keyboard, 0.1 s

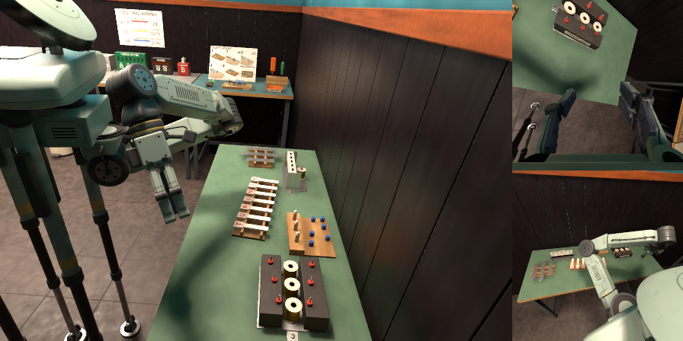R -137 356 471, 36 85 -38, 22 -48 -85, 72. Base. Camera 607, 3 49 87, 100 -6 0

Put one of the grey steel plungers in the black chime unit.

> d20 f5 w13 q3 x40
